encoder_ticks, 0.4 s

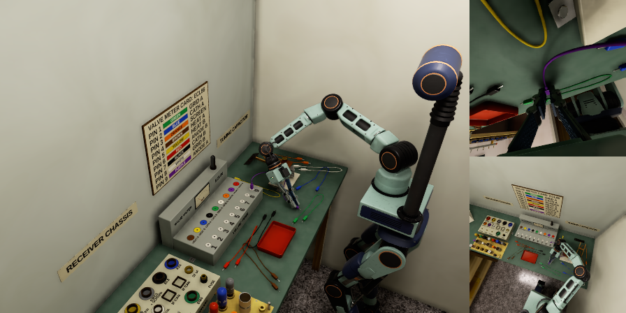R joints 25 76 54 87 146 -81 -132, 394 122 29, -65 13 -75, -19 -98 0, 11. Torso joints 379. Base. Camera -159 1411 1226, 47 -68 -56, -83 -56 0
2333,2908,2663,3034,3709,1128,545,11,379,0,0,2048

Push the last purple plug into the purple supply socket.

2329,2765,2697,3119,3694,1199,625,0,379,0,0,2048
